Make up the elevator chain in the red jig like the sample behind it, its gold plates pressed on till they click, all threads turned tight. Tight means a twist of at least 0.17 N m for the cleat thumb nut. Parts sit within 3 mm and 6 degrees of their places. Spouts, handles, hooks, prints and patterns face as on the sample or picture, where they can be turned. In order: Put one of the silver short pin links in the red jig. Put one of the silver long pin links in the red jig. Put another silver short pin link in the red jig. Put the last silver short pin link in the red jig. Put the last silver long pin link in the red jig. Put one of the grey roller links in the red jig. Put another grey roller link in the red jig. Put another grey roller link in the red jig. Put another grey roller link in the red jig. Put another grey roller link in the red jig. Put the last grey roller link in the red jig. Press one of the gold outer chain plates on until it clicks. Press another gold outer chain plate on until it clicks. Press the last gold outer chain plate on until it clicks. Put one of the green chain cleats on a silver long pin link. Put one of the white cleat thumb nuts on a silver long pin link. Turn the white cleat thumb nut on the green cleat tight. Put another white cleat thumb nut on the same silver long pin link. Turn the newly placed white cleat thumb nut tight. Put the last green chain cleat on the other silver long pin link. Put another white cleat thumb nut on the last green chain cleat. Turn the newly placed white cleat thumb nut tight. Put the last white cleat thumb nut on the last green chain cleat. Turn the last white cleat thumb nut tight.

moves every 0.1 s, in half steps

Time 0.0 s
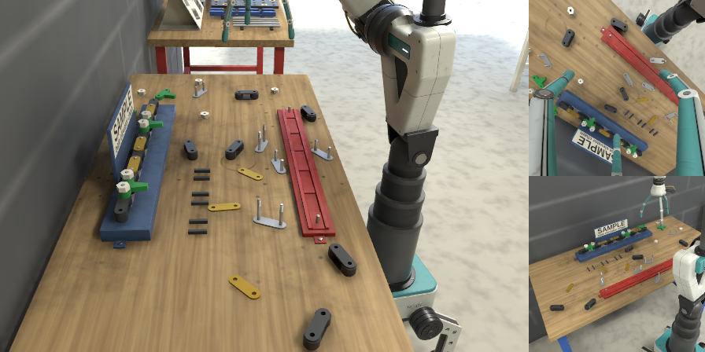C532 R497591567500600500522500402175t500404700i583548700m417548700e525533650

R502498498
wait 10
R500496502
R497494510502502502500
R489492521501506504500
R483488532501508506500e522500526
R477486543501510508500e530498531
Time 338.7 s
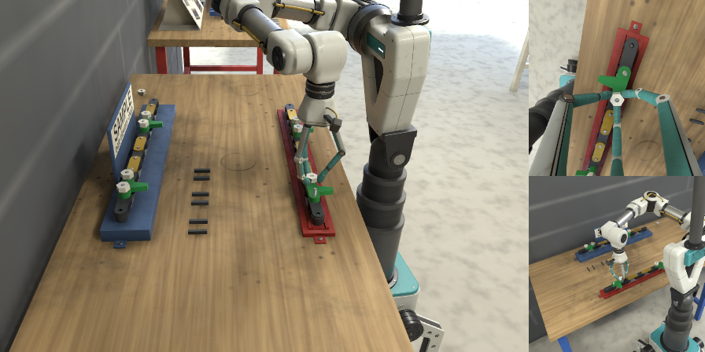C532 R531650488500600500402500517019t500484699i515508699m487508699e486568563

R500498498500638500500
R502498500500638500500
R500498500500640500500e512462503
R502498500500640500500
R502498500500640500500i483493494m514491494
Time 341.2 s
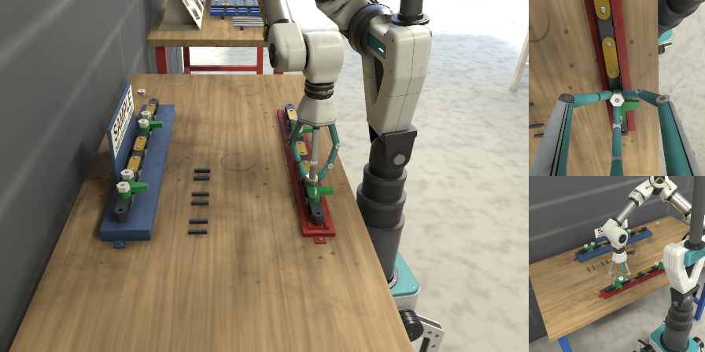C532 R531650488501600500583499445022t500483699i515510699m485508699e502536562

R502498500500426500500t500498500i502500500m499501500
R502498498500398500500t500498500i502501500m499501500
R502498498500378502500t500496500i503501500m498502500
R502498498500370502500
R502498500500366502500t500499500m499502499
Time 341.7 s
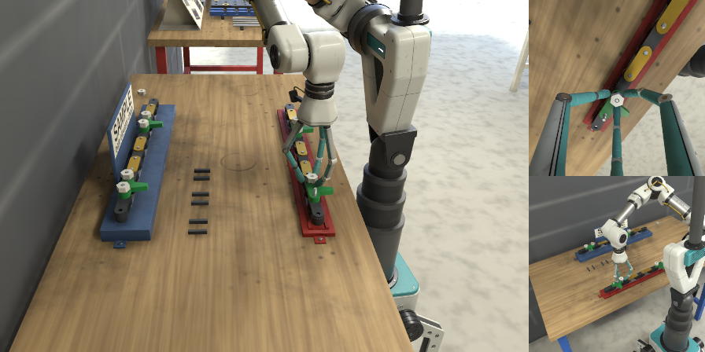C532 R531650488500600500598500519029t500479699i518511700m482510700e496544563

R502498500500366500500t500499500i501501500m499501500
R502500498500366500500m499501500
R502500498500366500500m499500500
R502500498500366500500i501500500m499500500
R502498500500366500500t500499500e482540502
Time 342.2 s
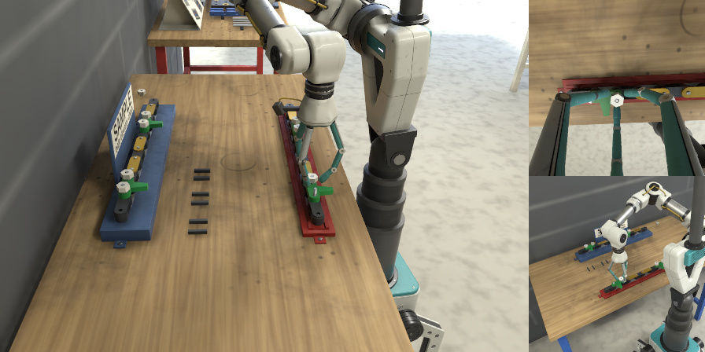C532 R531650488500600500540500592032t500478699i520511700m481511699e490555563

R502498500500366500500
R502498500500366500500
R502498500500366500500
R502500498500366500500
R502500498500366500500
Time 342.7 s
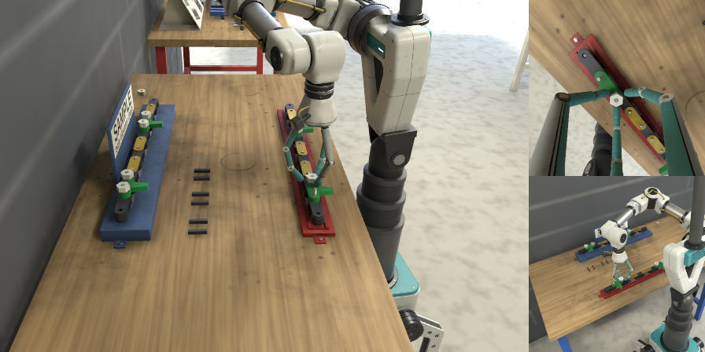C532 R531650488500600500447500585033t500477699i520511700m481511699e487563563

R502498498500366502500e490528503
R504498498500368500500
R502498498500368500500
R502500500500366500500
R502500500500366500500
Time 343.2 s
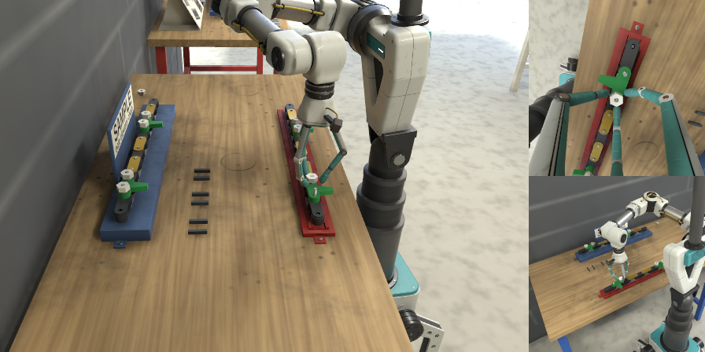C532 R531650488500600500400500505033t500477699i520511700m481511699e485569563

R502498500500366500500e494524501
R502498500500366500500
R502498498500366500500
R502500498500366500500
R502500498500366500500
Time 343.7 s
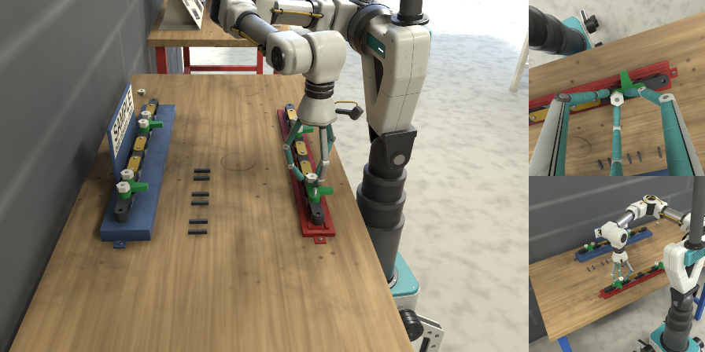C532 R531650488500600500440500420033t500477699i520511700m481511699e484574563

R502498498500374500500
R502498498500410500500
R502498500500450500500
hold
hold
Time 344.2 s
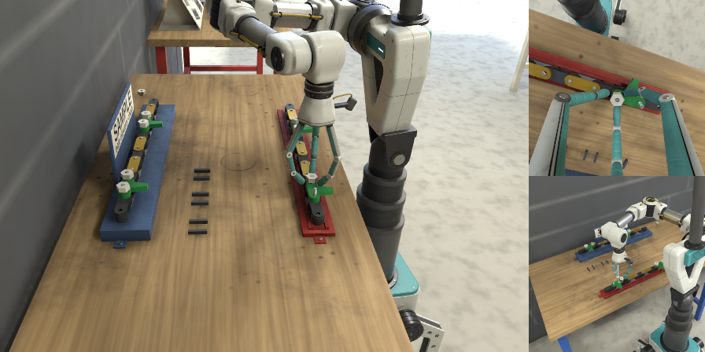C532 R531650488500600500485500401033t500477699i520511700m481511699e484577563

hold
hold
Rt500504500i495497500m504498500
hold
Rt500504500i495497500m504498500
Rt500504500i495497499m504498500
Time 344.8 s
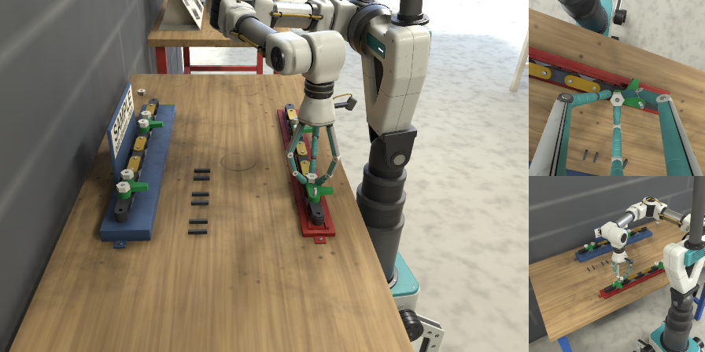C532 R531650488500600500485500401023t500482699i516509700m485509699e484577563

Rt500504500i499500499m504498500
Rt500504500m504498500
Rt500503499i494496498m505497498
Rt500508497i484491495m512493495
Rt500511495i481489493m515491493
Rt500511496m515491494
R502498498500524500500i483491494
R502498498500568500500e502484502
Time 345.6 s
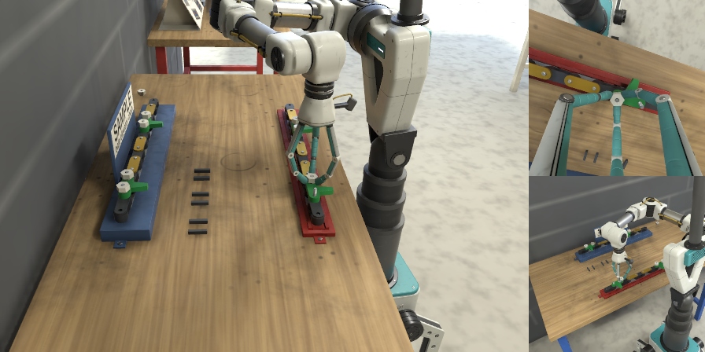C532 R531650488500600500483500402019t500484698i515508699m487508699e484577563

R502498498500606500500
R502498498500628500500
R502498498500636500500
R502498498500640500500
R502498498502640500500
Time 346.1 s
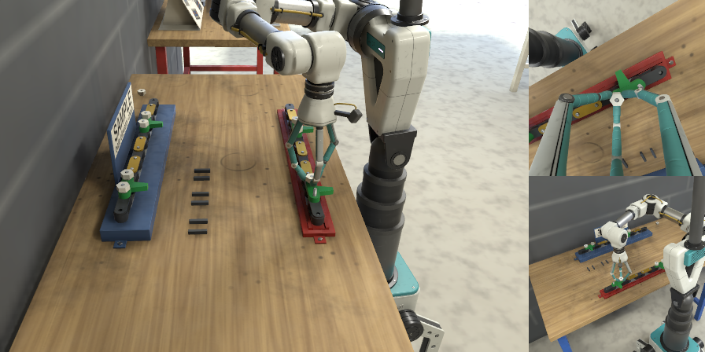C532 R531650488500600499420500441019t500484698i514508699m487507699e484573563

R502498498502640500500
R502498498500640500500e506470505
R502498498500640500500
R502498500500640500500
R502498498500640500500
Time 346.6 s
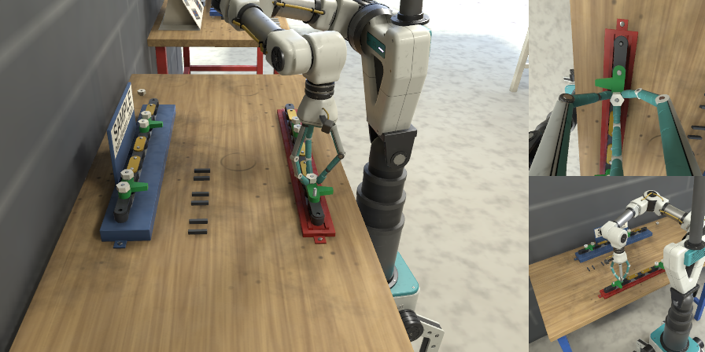C532 R531650488500600500411500546019t500484698i514508699m487507699e486567563

R502498498500640500500
R502498498500638500500
R502498500500638500500e514460501
R502498500500640500500
R502498500502640500500
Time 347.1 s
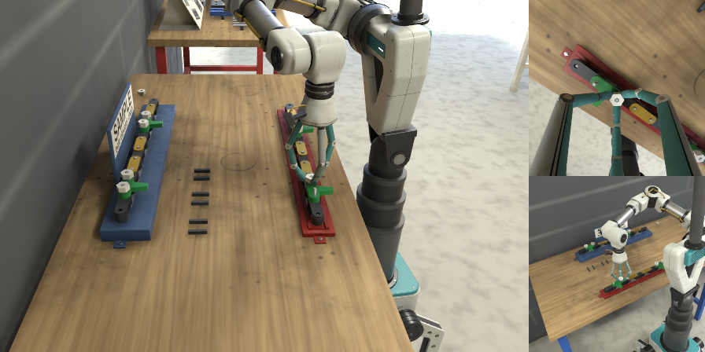C532 R531650488500600500491500600019t500484698i514508699m487507699e488559564

R502498500502640500500
R500498500500640500500m515493494
R500498498500640500500i484492494
R502498500500640500500t500512496i482490493m518491493
R502498500500640500500t500514496i479489492m520489492
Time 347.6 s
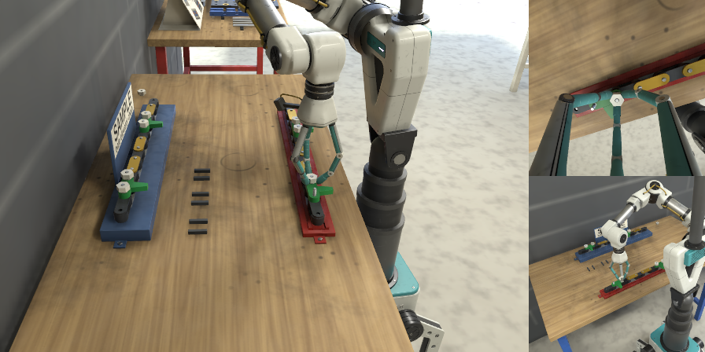C532 R531650488500600500573500568019t500484698i514508699m487508699e492551563

R502498500500638500500t500516495i477487491m522488491e530450497
R502498500500638500500t500514496i480489492m520489492
R502498500500640500500t500512496i482490493m518490493
R502498500500640500500t500510497i484491494m516492494
R502498500500616500500
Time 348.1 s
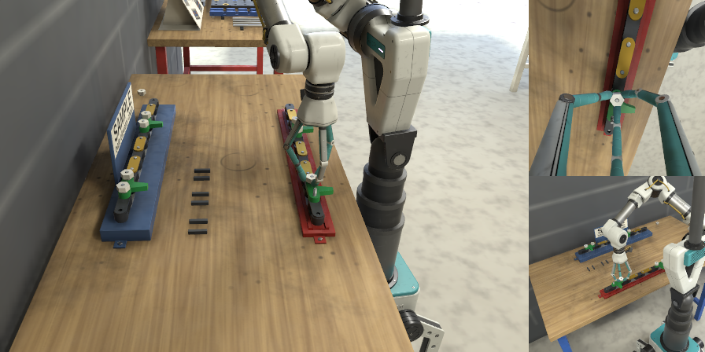C532 R531651488500600500594500465019t500484698i514508699m487508699e499540562

R502498500500572500500
Rm515491494
R502498500500510500500
hold
hold
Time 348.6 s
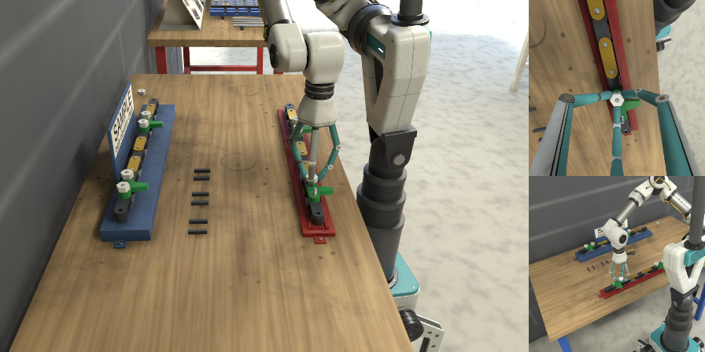C532 R531651488500600500578500437019t500484699i514508699m487508699e502537562

R502498500500496500500t500508498i487494496m512493496
R502498500500488500500t500503499i496498499m504498499
R502498500500474500500t500499500i501500500m499500500
R502498500500456500500t500499500i501500500m499501500
R502498498500426500500t500498500i502500500m499501500
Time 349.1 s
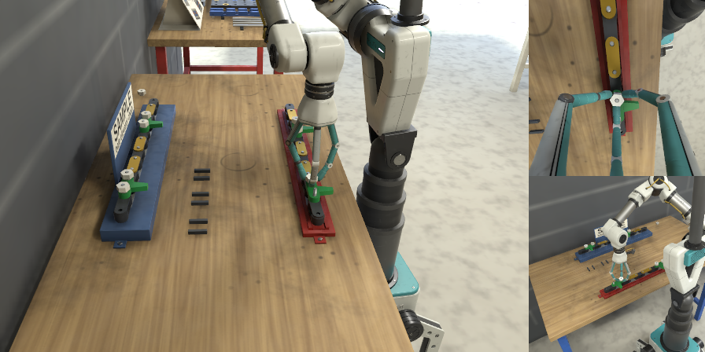C532 R531650488500600500587499452023t500482699i516509700m484509700e501538562

R502498498500398500500t500498500i502501500m499502500
R502500498500378500500t500496500i504501500m498502500
R502498500500370502500i502501500
R502498500500366502500m499501499
R502498500500366502500i501501500m498501500
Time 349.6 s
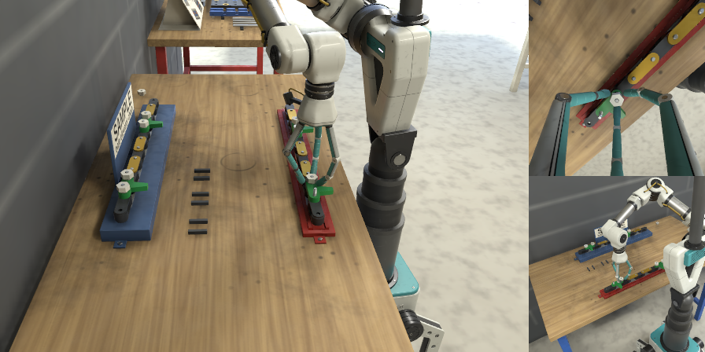C532 R531650488500600500593500537030t500478699i519511700m482511699e494548563

R502500498500366500500
R502500498500366500500e478544502
R502500498500366500500t500499501
R502498500500366502500
R502498500500366502500
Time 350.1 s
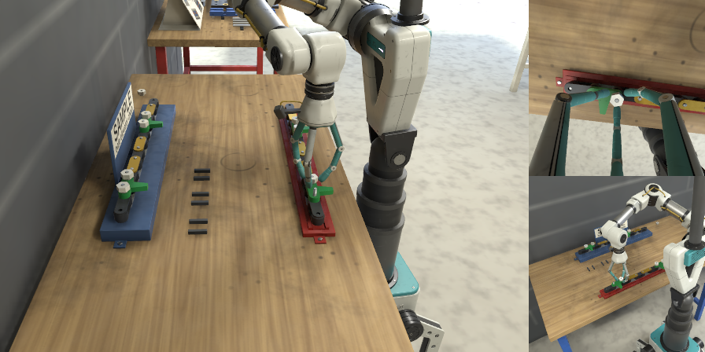C532 R531650488500600500522500598032t500477700i520511700m481511700e489557563

R502498500500366500500
R502498498500366500500
R502498498500368500500e488534501
R502498498500368500500
R502500500500366500500
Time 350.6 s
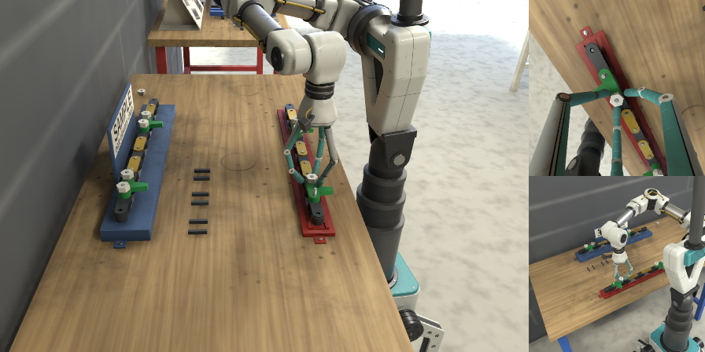C532 R531650488500600500432500574032t500477700i520511700m481511700e487564563

R502500500500366500500
R502498500500366500500
R502498498500366500500e494522501
R502498498500366502500
R502500498500366500500
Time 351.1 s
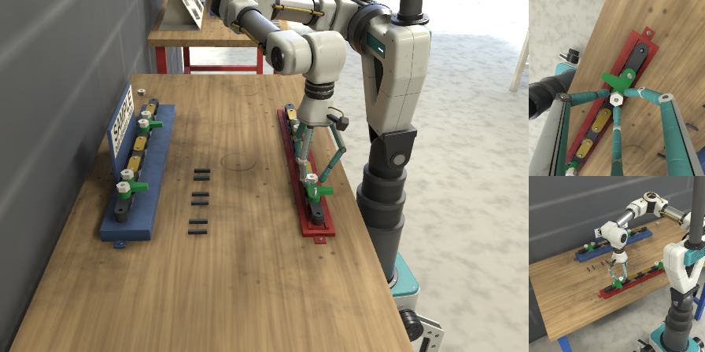C532 R531650488500600500401500486032t500477700i520511700m481511700e485570563

R504500500500366500500
R502500498500366500500
R502498498500366500500
R502498498500366500500
R502498498500374500500
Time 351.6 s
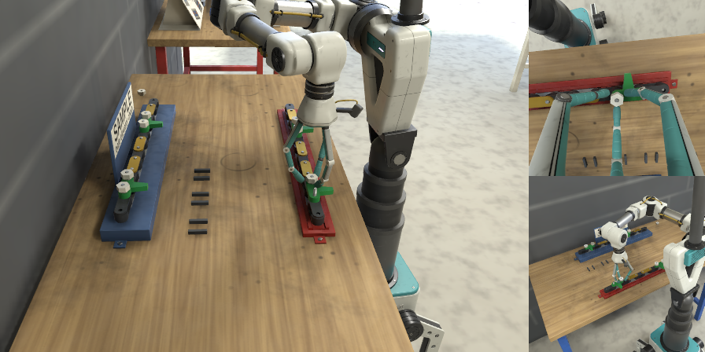C532 R531650488500600500456500410032t500477700i520511700m481511700e484576563

R502498500500410500500
R502498500500450500500
hold
hold
hold
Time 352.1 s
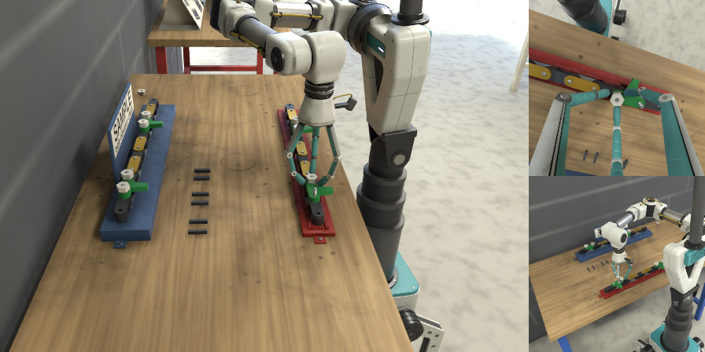C532 R531650488501600500485500401032t500477700i520511700m481511700e484578563

hold
Rt500506500i495497500m504497500
R502500498
Rt500506500i495497500m504497500
Rt500506500i495497500m505498500
Rt500501500i499499500m505498500
Rt500505498i495497498m504498498
Rt500511496i486492494m512493495
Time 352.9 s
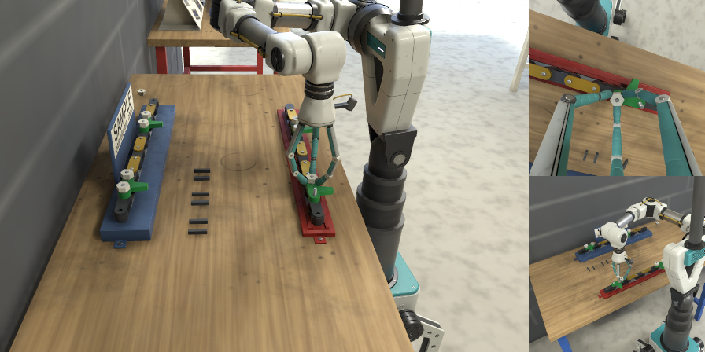C532 R531650488501600500485500401020t500484700i515508700m486508700e484578563

Rt500515494i482490492m516491493
R502498498500524502500t500514495
R502498498500568502500m515491494
R502498498500606500500t500513496m515490494e502480504
R502498498500628500500i483490494
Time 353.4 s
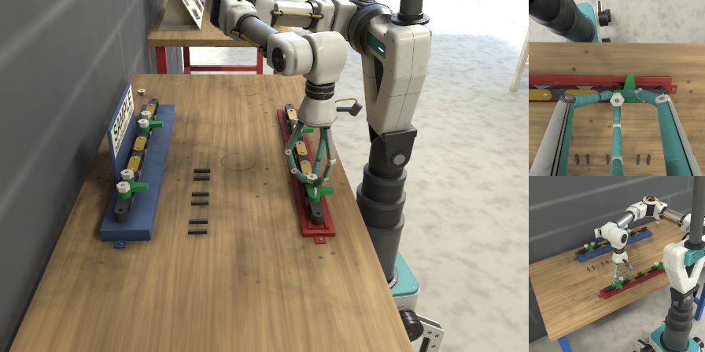C532 R531651488500600500456500410019t500485699i514508699m486508699e484576563

R502498498500636500500
R502498498500640500500
R502498498500640500500
R500498500500640500500
R500498500500640500500
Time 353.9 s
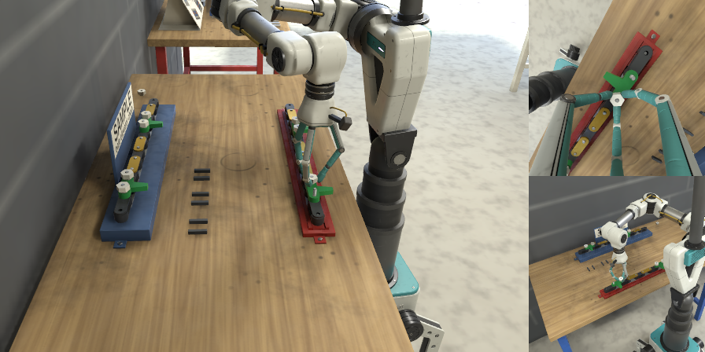C532 R531651488500600500400500498019t500485699i514508700m486508699e485571563

R502498500500640500500e506472503
R502498500500640500500
R502498498500638500500i481491493m516490494
R502498500500638500500t500515495i480490492m517489493
R502498500500640500500t500513496i483491493m515490494
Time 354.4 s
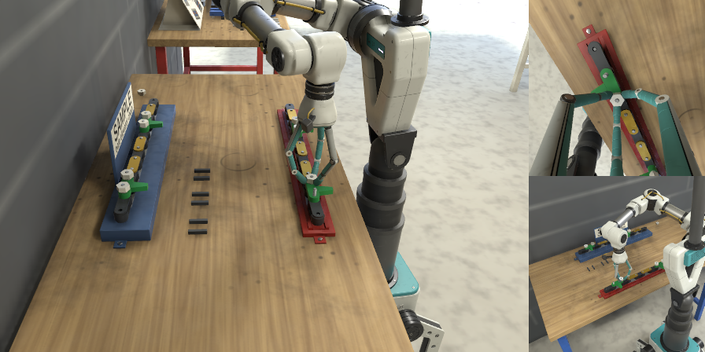C532 R531651488500600500436500577019t500485699i514508700m486508699e486565563

R502498500500640500500e512462503
R502498500500640500500
R502498500502640500500
R502498500502640500500t500515495i481490493m517489493
R500498500500640500500t500514495i482491493m516490493
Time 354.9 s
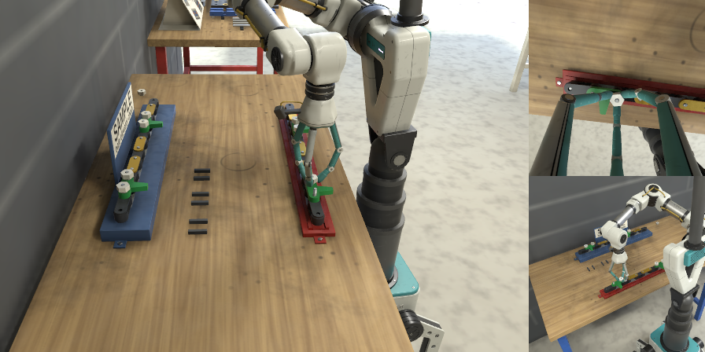C532 R531651488500600500541500591019t500485699i514508699m486508699e489557563

R500498500500638500500t500516495i480489492m518488492
R502498500500638500500t500517494i477488491m520486491e522452500
R502498500500640500500t500518493i476488490m521485490
R502498500500640500500i475489490
R502498500500640500500t500518494m519483491
